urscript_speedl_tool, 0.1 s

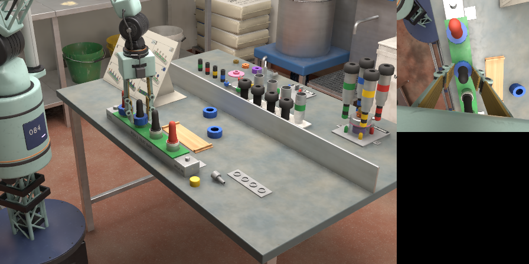R -222 843 1712, 0 100 0, 94 0 34, 54. Base. Camera 939, 0 47 88, 100 0 0

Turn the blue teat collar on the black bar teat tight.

speedl(in_tool([0.000, 0.000, 0.000, 0.00, 0.00, 1.56]), a=5)
rq_move(184)
set_base([0.000, 0.000, 0.00])
